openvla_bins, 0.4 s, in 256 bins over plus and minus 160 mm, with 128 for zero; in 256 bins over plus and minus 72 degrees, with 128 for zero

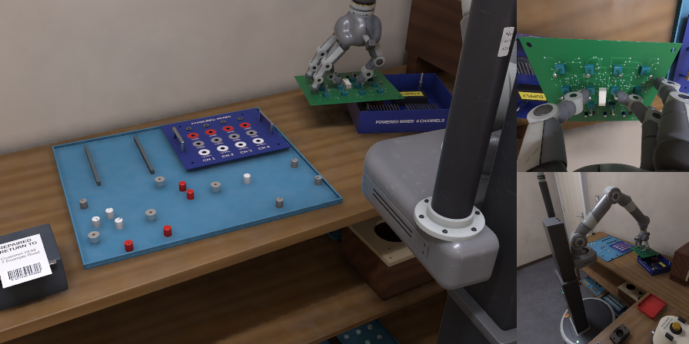R 230 -240 1507, -6 77 64, -99 4 -14, 44, tips 0 -35 175, 30 94 176, 0 33 178, -30 95 176. Base. Camera 1549, 0 -84 -55

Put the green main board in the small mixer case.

199 112 151 127 132 131 50 128 128 128 128 128 128 128 128 128 128 128 128 128 128 128
